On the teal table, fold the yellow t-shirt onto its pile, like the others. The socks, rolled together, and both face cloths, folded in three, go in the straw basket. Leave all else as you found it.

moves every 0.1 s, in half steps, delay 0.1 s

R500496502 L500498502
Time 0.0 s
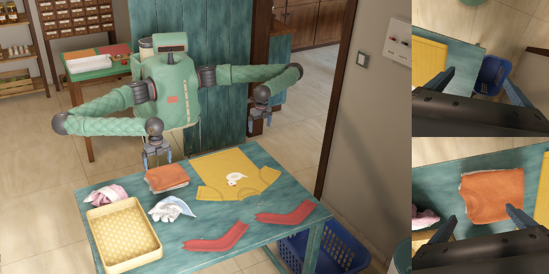C533 R443791650500600500588500548110e324753692 L574792734500600500587500548110e636754843

B502500500
B507500500
R500498502 B514500500
B522500500
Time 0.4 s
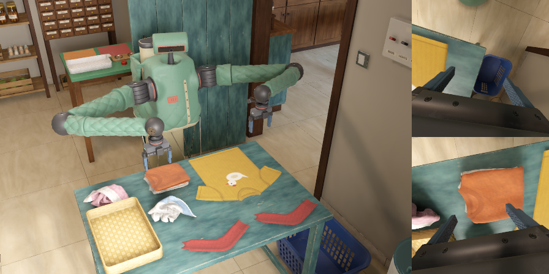C533 R443790649500600500588500548110e325753691 L575792733500600500587500548110e637754842

B528500500
B532500501
B534500501
B535500500
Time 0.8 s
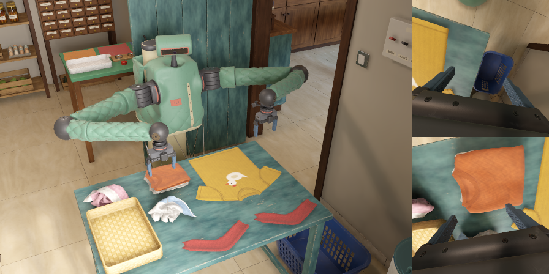C533 R450791638500600500587500548110e331754681 L581792722500600500587500549110e642754832

B534500500
B531500500
B527500501
B522500500
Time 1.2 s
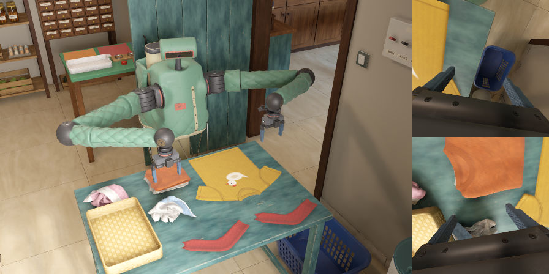C533 R456791626500600500587500548110e337753669 L588792710500600500587500549110e649754820

B516500500
hold
hold
hold
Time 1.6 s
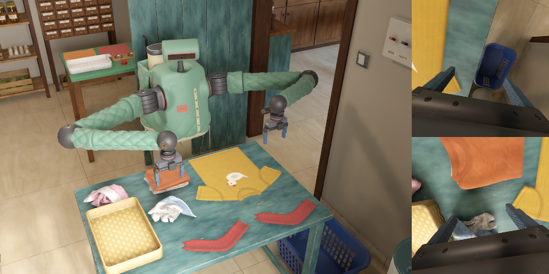C533 R459791621500600500587500548110e340753663 L590792705500600500587500549110e652754815

hold
hold
hold
L500498502
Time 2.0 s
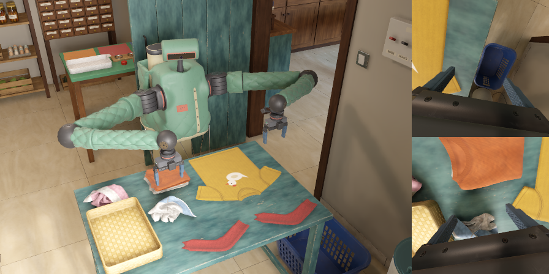C533 R459791621500600500587500548110e341754663 L590792706500600500587500549110e652754815

hold
hold
hold
hold
R502498510500504500500 L495498503500504500500
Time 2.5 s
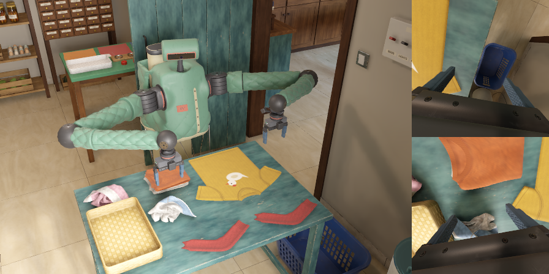C533 R459791622500600500587500548110e340753663 L590792706500600500587500549110e652754815

R505496519500508500496 L489498507500508500495
R507496529500514500500 L483498508498512500500
R509496537500516500492 L478498510498516500491
R513498546500520500500 L472498511500520500500
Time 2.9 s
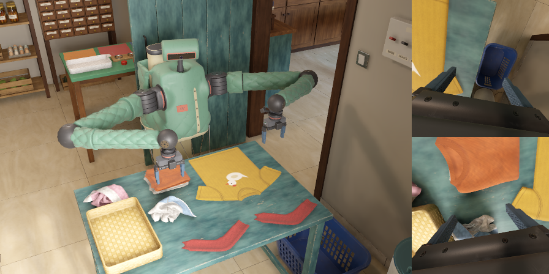C533 R460791625500600500590500543106e340753663 L588792706500600500590500544105e652754814

R515498554500526500495 L466500512500524500494
R517500562500530500500 L462500513500528500500
R518500566500532500496 L459502516500532500495
R521500567500534500500 L457504517500534500500
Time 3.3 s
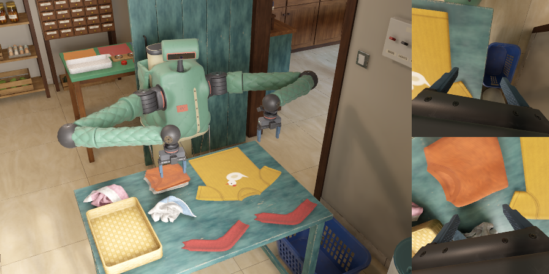C533 R462791635500600500596500527097e340753663 L581792708500600500596500528095e651754812

R521500567500536500495e517488492 L459506516500534500495
R521502567500536500500 L458506514500534500500e494500475
R520502565500536500495 L458506514500534500495
R520504563500534500500 L459506516500534500500
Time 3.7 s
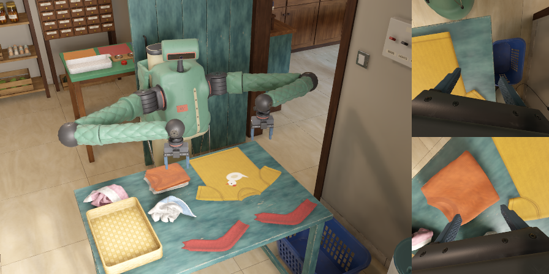C533 R467792649500600500600500502088e342751663 L573794711500600500600500504085e651755809

R519504559502534500495 L463508515500534502495
R518506557502534500500 L462508513500534502500
R518506557500534500495 L464510513500534500495
R518506555500534500500 L464510513500534500500
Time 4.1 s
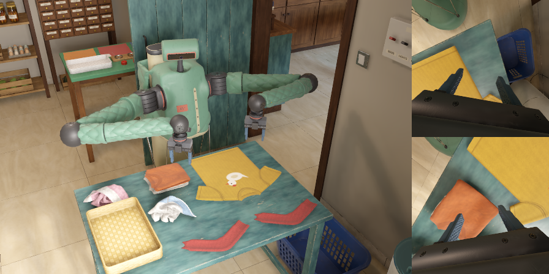C533 R470794661500600500597500476078e345750661 L564796714500600500598500479075e650755805

R520508555500536500495 L464512513500536500496
R519508553500536500500e527492485 L466512512500534500500
R519510551500534500496e532488486 L468512512500534500495
R518510549500534500500 L468512512500534500500
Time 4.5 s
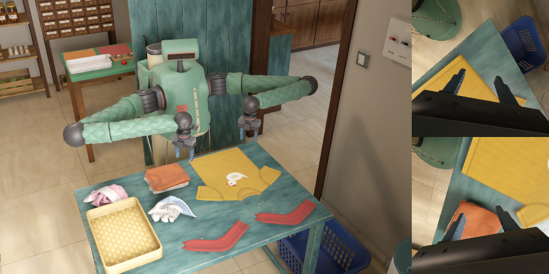C533 R474796672500600500588500453068e350749659 L557799716500600500589500455066e649757800

R520510547500534500495 L470514512500536500496e495506479
R520512547500534500500 L468516512500536500500
R517514543500534500496 L472516511500534500496
R516524541502534500500 L472522511500534500500
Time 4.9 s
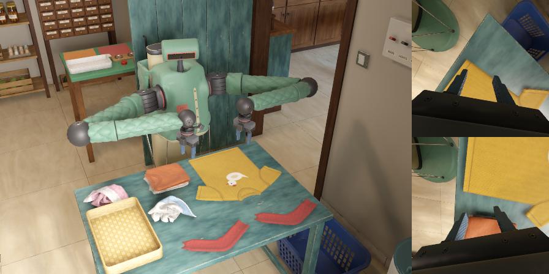C533 R479799683499600500572500430055e357746655 L549803718500600500573500432053e648758795

R517530537501532498496 L474526511500534502500
R515536535500530498500 L477528508500532500500
R513538530500526500500 L481526507500530500496
R512534524500522500500e526508487 L485522506498524500500
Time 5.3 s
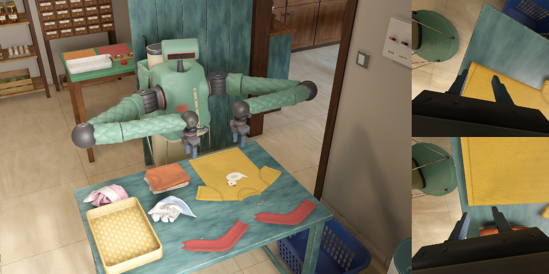C533 R481805689500600500556500417051e361748653 L545808720500600500557500418053e647761792

R509528518500518500497 L487518505498520500500
R506518515500514500500 L489512507500514500500
R503514512500510500500 L493508506500510500500
R501506506 L497502503
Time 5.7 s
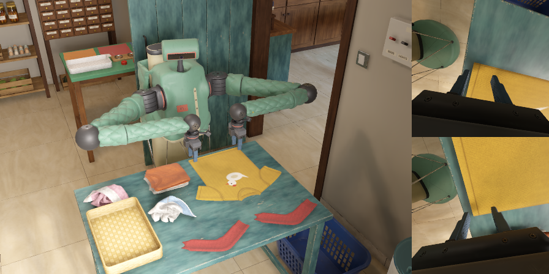C533 R483812693500600500543500410048e366749651 L542812720500600500543500410049e646765790

hold
hold
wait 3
R501496504 L500496502
hold
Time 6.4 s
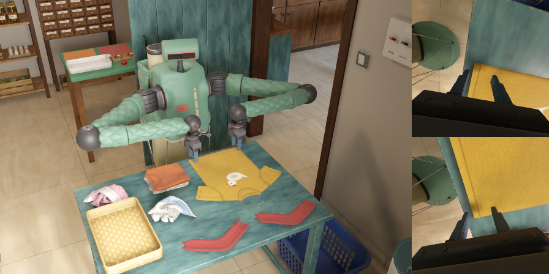C533 R484813694500600500542500409048e366749651 L542813721500600500542500409049e646765790

hold
R499496502
hold
L499498502
R500500502 L499500502
R500504502 L499504502
R500506502 L500506502
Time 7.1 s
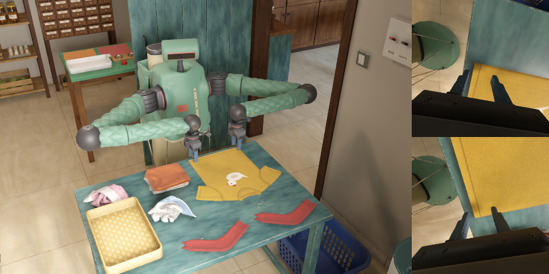C533 R484813694500600500542500409048e366749651 L542813721500600500542500409049e646765790

R499508502 L500506502
R499506502 L500506502
R499506502 L499506502
R500506502 L499506502
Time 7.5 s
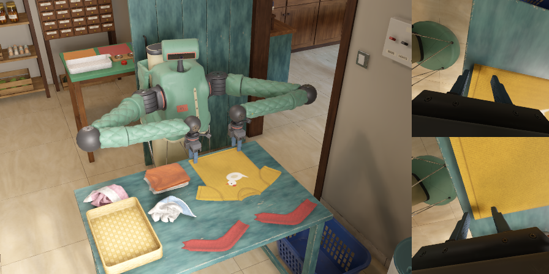C533 R483814694500600500542500409048e366750651 L542815721500600500542500409049e646766790

R500506502 L499506502
R500506502 L500506502
R501506504 L500506502
R499506504 L500506502
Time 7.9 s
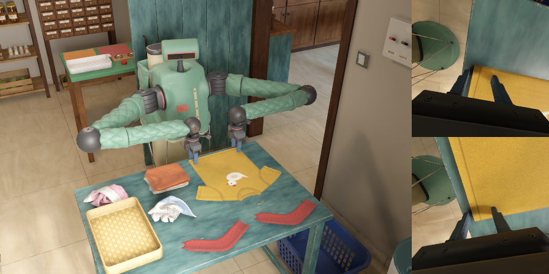C533 R484816694500600500542500409048e366751651 L542816721500600500542500409049e646767790

R499506502 L500506502
R500498502 L500498502
hold
hold
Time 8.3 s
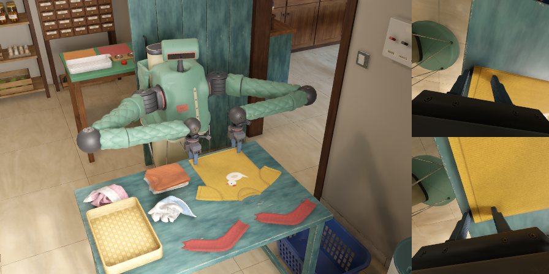C533 R484817694500600500542500409048e366752651 L542817721500600499542499409049e646767790

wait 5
R499500502 L499500502
L499502502
R500502502
hold
R500502502500500500495 L500502502502502501494
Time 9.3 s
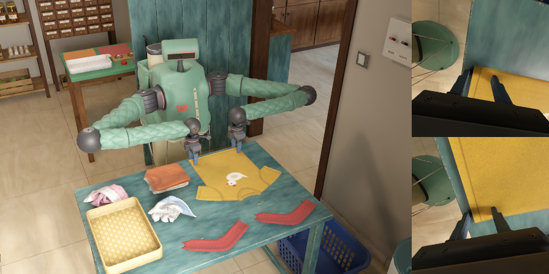C533 R484817694500600500542500409048e366752651 L542817721500600499542499409049e646767790

hold
hold
L499502502
R499502502500500500497 L499502502500500500497
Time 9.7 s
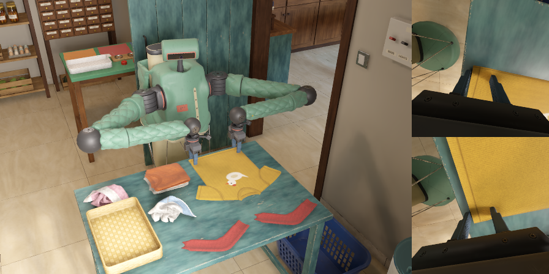C533 R484817694500600499542499409043e366752651 L542817721500600500542500409043e646768790

hold
R499502502500500502497 L499502502502500500497
hold
R499502502502500501497
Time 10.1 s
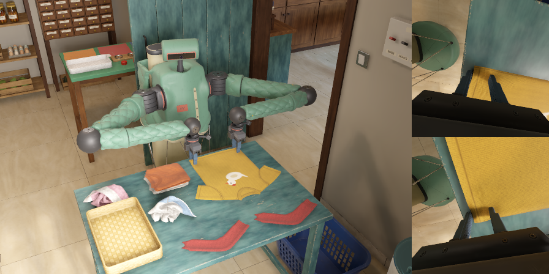C533 R484817694500600499542499409038e366752651 L542817720500600500542500409038e646767790

R499502502502500500490
hold
R499502504500500500509
hold
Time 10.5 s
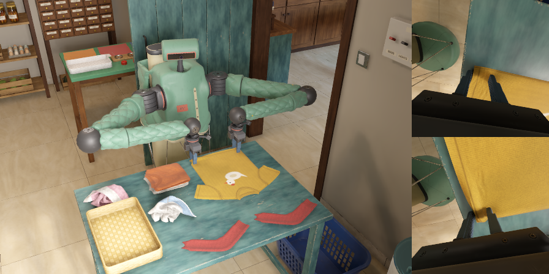C533 R484817694501600499542499409028e366752651 L542817720500600500542500409038e646767790

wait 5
L499504504
hold
L499502502
L499502502500500502497
L499502502500500502490
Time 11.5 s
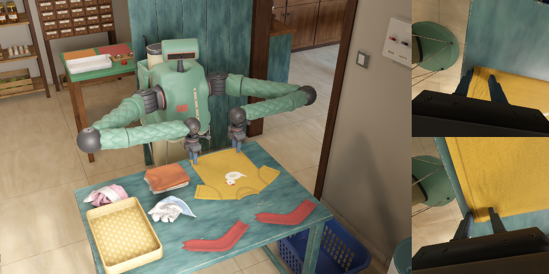C533 R484817694501600499542499409037e366752651 L542817720500600500542500409038e646768790

L499502504500500500490
R500504500500500502495 L499504502502500500493
L499502502502500500504
R499502502
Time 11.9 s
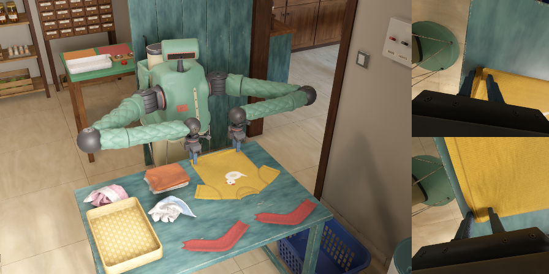C533 R484817694500600499542499409032e366752651 L542817720500600500542500409030e646768790

hold
R499502502502500500494 L499504502500500502495
L499502502
L499502502500500500493
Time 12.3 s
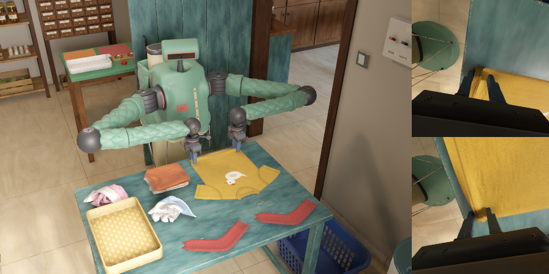C533 R484817694501600500542499409026e366752651 L542817721500600500542500409029e646768790

L499502502502500500490
R499504502500500502495 L499502504502500500496
hold
R499502502
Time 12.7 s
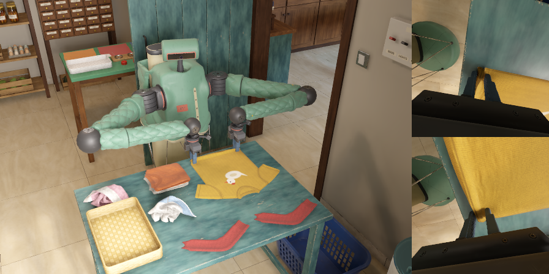C533 R484817694500600499542499409022e366752651 L542817721500600500542500409021e646768790

R499502502500500500497
R499502502500500500490
hold
R500504502502500501509
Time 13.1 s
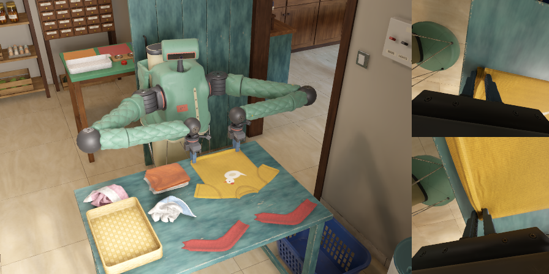C533 R483817694500600499542499409012e366752651 L542817721500600500542500409021e646768790

hold
R499502502500500500500 L500504502500500502495
R499502502500500500492
R500502502500500500494 L500502502500500500493
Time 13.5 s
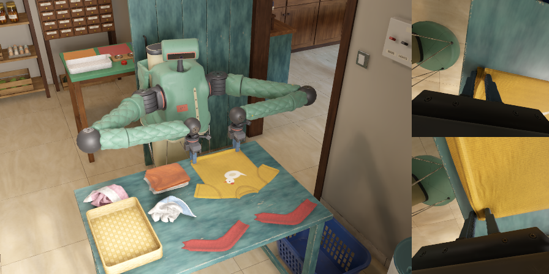C533 R483817694500600500542499409021e366752651 L542817721500600500542500409021e646768790

R500504502
R499504502500500500497 L499502502502500500495
R500502502
hold
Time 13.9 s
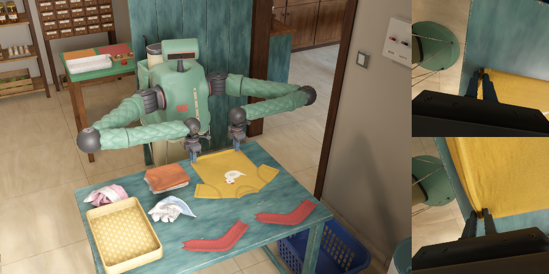C533 R483817694501600500542499409012e366752651 L542817721500600500541500409011e646768790

hold
R499502502500500502497 L499504502500500500497
R499504502500500500496 L499504502500500500492
L499502502
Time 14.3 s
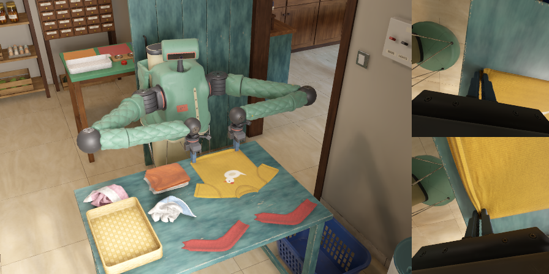C533 R484817694500600499542499409005e366752651 L542817720500600500542500409005e646768790

R499502502
hold
hold
hold
R499504502
hold
hold
hold
R499502502
hold
hold
R499504502
hold
hold
hold
R499502502
hold
hold
R499504502
hold
hold
hold
R499502502
hold
hold
R499504502
hold
hold
hold
R499502502
hold
hold
R499504502
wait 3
R499502502
hold
hold
R499504502
hold
hold
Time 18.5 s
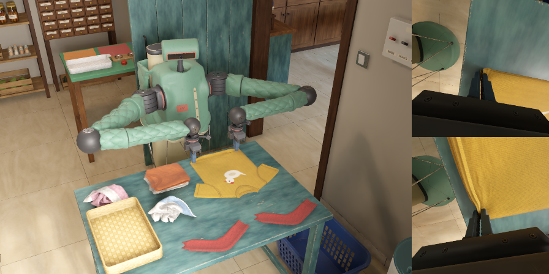C533 R484817694501600499542499409005e366753651 L542817720500600500542500409005e646768790

hold
R499502502
hold
hold
R499504502
hold
hold
hold
R499502502
hold
R499504502
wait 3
R500500502500502502500 L499500504500498500500
R500498500503502503500 L499498504
R500494500 L500492502
R500488500 L500488500
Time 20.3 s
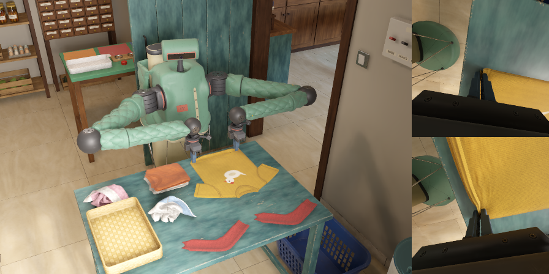C533 R484817694500600501541501409005e366752651 L542817721500600500542500409005e646768790

R502482500 L500482500
R501478498 L500478500
R501476498 L501476498
R503472495 L503472495
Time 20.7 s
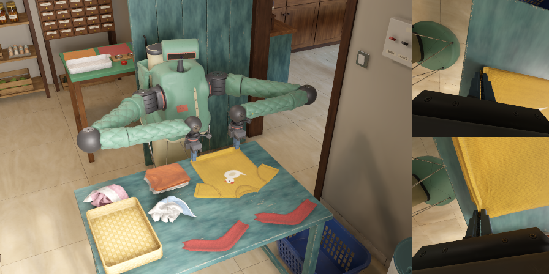C533 R484813693499600501541501409005e366751651 L542813720500600500542500409005e646766789

R504468493 L504468493
R506464492 L506464492
R506460492 L506460490
R506458490e507478502 L506458490
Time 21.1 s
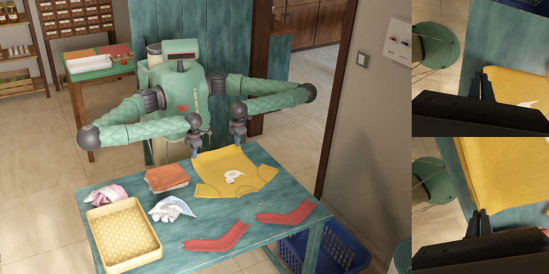C533 R485807691499600501542501409005e366749651 L543807718500600500542500409005e646763789

R507456488 L505458488
R509454485 L507454486
R510450483 L508452484
R510450481 L510450483e497478495
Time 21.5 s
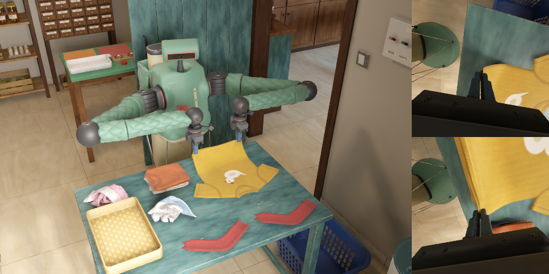C533 R487798688499600501541501409005e367744652 L544798715500600500542500409005e645759788

R511448479 L511448479e497474495
R513446476 L513446476
R513444476 L515444476
R514442474 L514442474
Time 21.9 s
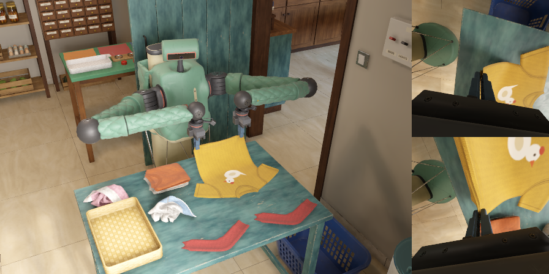C533 R489788683499600501541501409005e368740652 L547788710500600500542500409005e644753787

R514444474e516478500 L514444474
R516442471 L516442471
R516444471 L516442471
R517442469498500500500 L517440469
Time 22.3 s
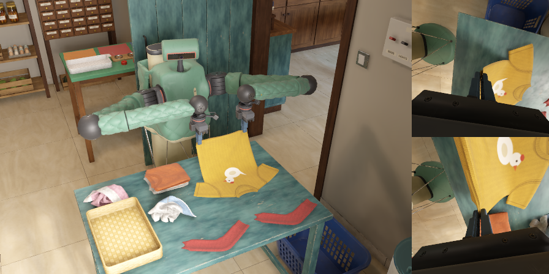C533 R492776677499600501541501409005e370735653 L550776704500600500542500409005e643748785

R517442469 L518442471e489466490
R518442471 L516444471e487444499
R518444471 L516444471e487446499
R518444471 L518442471
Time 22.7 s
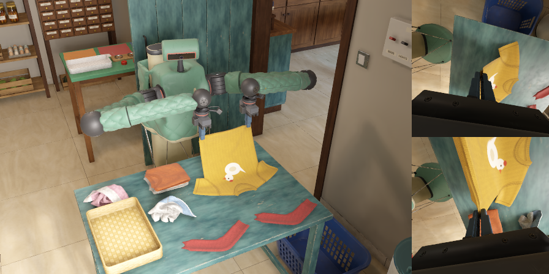C533 R496765670499600500542501409005e373731653 L554764698500600500542500409005e641740784

R517444469 L519444469e486470487
R519444469 L521444466e482452494
R521440470500502500500e531476499 L522440466498502500500e480452493
R523436470500504500500 L524434463498504500500e480464486
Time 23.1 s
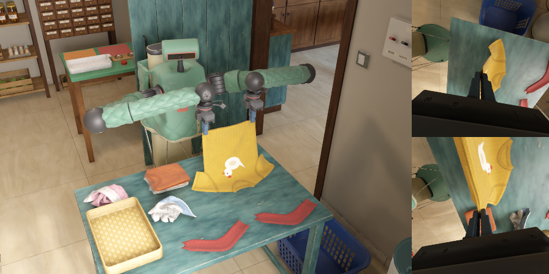C533 R500754663499600501542501409005e377726653 L558753690500600500542501409005e638730784

R523434470498504500500 L527436460500504498500e476454487
R525440469498504500500 L531440459500506498500e474452486
R526438471500506498500e533452510 L531436457500506500500e474454486
R525444475500508500500e532448515 L531442459500508500500e472454486
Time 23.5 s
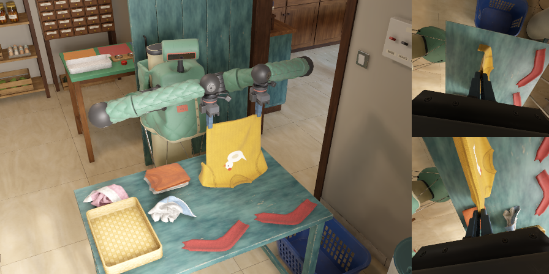C533 R506739656499600501538501408005e385717655 L565739680500600500538501408005e632717782

R523444478498510500500e535460510 L530446462498508500500e473462484
R523454484498510500500e540478503 L529452466498508499500e478480479
R522462488500510498500e533482502 L530464470500510498500e479480481
R521470495500510498500e529474507 L526472473500510500500e478472487
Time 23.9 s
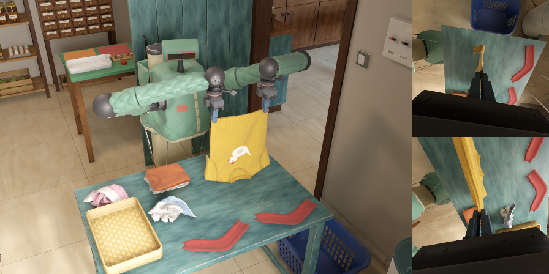C533 R510730652499600500532501405005e389710657 L571730673500600500533500406005e628710781

R517478504498512500500e524468513 L523476478498512500500e485482487
R516482515498514500500e522468513 L526482481498516500500
R521486526500520500500e527476510 L532486480500520498500
R526488531500526500500e531480507 L536490477500524498500
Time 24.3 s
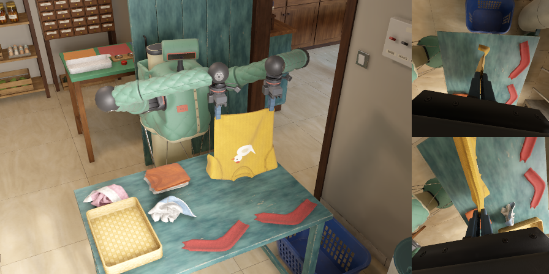C533 R515726654499600500521501402005e393702661 L577726667500600500521500402004e625706779

R532490537500530500500 L539490474500530500500
R536490545500532500500 L541490473500534500500e488500478
R540490554500536500500 L541490473500536500500e483490481
R543490559498538500500 L539488474498538499500e485494479
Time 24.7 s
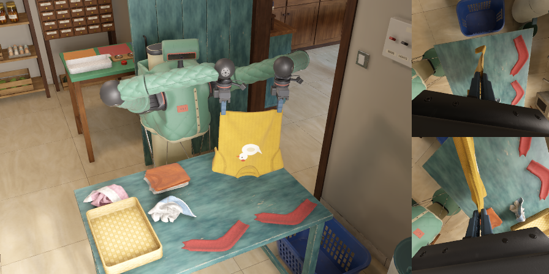C533 R521725660499600501501501400005e397697663 L585725662500600501502501400004e624707777

R546490563498538499500 L537490474498540499500
R549492558500538498500 L534492477500538500500
R551496556500538500500 L530494478500536500500
R550496554500534500500e558472519 L524496480500536500500e491512471
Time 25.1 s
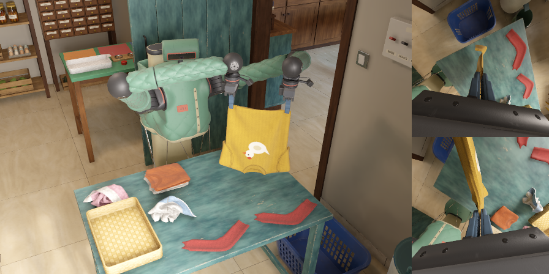C533 R533724674499600500470500405005e409689667 L594723656500600500471500404004e622707773

R548494554500532500500e557472521 L521496485500534498500e487498479
R543494551500530500500 L518494489500530498500e482486486
R543496549500528498500 L513494493498528500500e488496484
R546496544500528498500 L512496491498528500500e493510479
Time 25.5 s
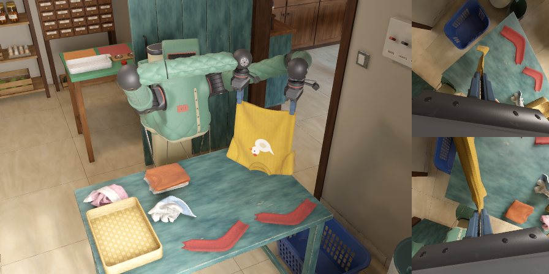C533 R542724683499600500452499412005e416683672 L598723653500600500452500412004e621705773

R547498542500528500500 L512498491500528500500e494516477
R547498540500528500500 L511498493500528500500
R547498542500526500500 L507498496500528500500
R545498540500526498500 L506496499500526498500
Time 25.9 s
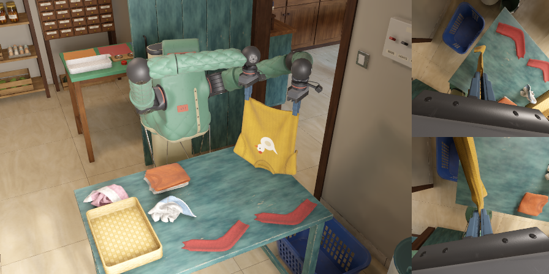C533 R553724693499600500433499425005e428677678 L601723652499600500434499425004e621706771

R546498538500526498500 L504496499500526498500
R546498536500526500500 L504496499500526500500
R546498536500524500500e563504513 L504498499500524500500e496510484
R545498532500522498500e558508510 L504498501500522500500
